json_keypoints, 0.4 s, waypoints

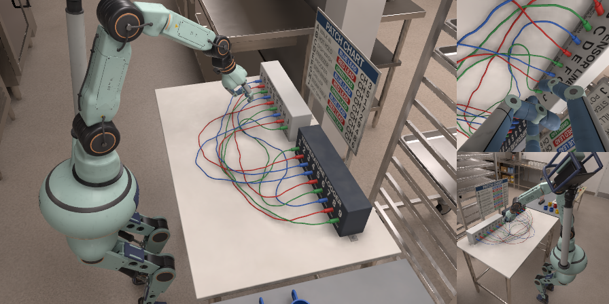R 492 134 155, 44 1 -90, 90 0 44, 28, tips 0 28 102, 17 9 147, -17 9 146. Base. Camera 131 -1050 1037, 18 71 -68, 97 -24 0
{"arm": {"points": [439.3, 133.5, 262.9, 470.0, 134.1, 144.4, 513.3, 134.3, 165.4], "thumb": [0.0, 28.2, 102.3], "index": [16.6, 9.0, 146.7], "middle": [-16.8, 9.0, 146.2]}, "base": [0.0, 0.0, 0.000]}

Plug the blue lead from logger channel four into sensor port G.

{"arm": {"points": [378.7, 132.9, 304.2, 408.2, 133.3, 185.4, 451.7, 133.4, 205.9], "thumb": [0.0, 28.1, 102.4], "index": [16.9, 8.7, 146.5], "middle": [-17.3, 9.1, 146.2]}}
